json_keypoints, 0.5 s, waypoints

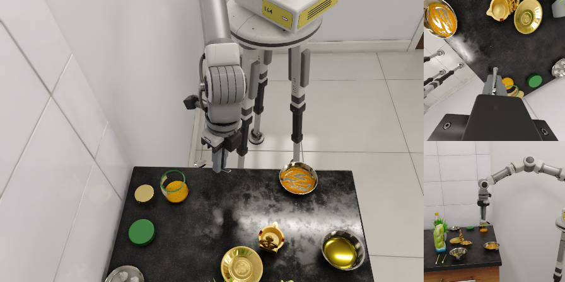R 564 361 1024, 11 -3 -99, 99 9 11, 7. Camera 805 699 1677, -34 -49 -80, -75 65 -8
{"arm": {"points": [550.7, 364.9, 1143.3, 550.5, 359.5, 1022.7, 577.4, 361.9, 1025.6]}}

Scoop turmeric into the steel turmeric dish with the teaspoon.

{"arm": {"points": [584.1, 306.8, 1184.1, 584.3, 338.8, 1068.1, 604.1, 335.8, 1069.0]}}
